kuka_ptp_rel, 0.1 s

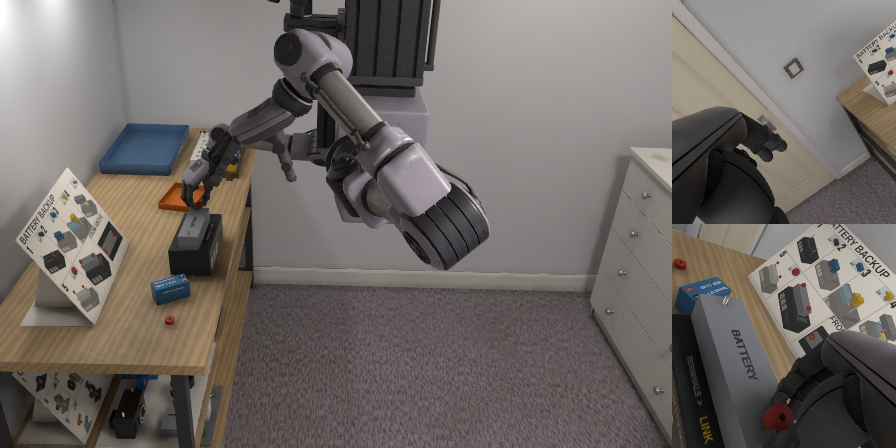R joints 9 46 87 70 -69 -44, 487 -489 153, 0 -1 -100, 78 62 -1, 17, tips 15 31 124, 22 64 125, 5 62 124, -12 42 56, -28 40 51. L joints 56 112 131 -61 91 -143, 220 311 642, 0 0 -100, -100 0 0, 96, tips 15 12 123, 26 -105 124, 5 -106 125, -16 -106 122, -40 -102 103. Torso joints 788. Base. Camera 111 1266 1099, -2 -87 -50, -100 1 4

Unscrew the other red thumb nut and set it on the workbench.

R: PTP_REL {A1 5.97, A2 -2.30, A3 -6.89, A4 -0.46, A5 -8.58, A6 -12.51}
R: GRIP(1.1)
R: SET_thumb({thumb_x 0.4, thumb_y 4.9, thumb_z -2.4})
R: SET_index({index_x 0.0, index_y -2.4, index_z -0.9})
R: SET_middle({middle_x 0.0, middle_y -2.3, middle_z -0.9})
L: PTP_REL {A1 -0.03, A2 0.02, A3 0.01, A4 0.00, A5 -0.06, A6 0.00}
